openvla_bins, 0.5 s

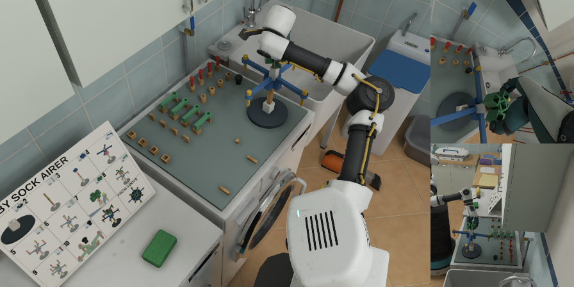R 203 -296 1187, 25 59 77, -5 -79 62, 70, tips 15 3 124, 24 88 125, 6 88 125, -10 42 56, -22 42 51. Base. Camera 1901, 0 -62 -79

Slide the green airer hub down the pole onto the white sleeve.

128 135 137 128 134 138 146 128 128 128 128 128 128 128 128 128 128 128 128 128 128 128 128 128 128
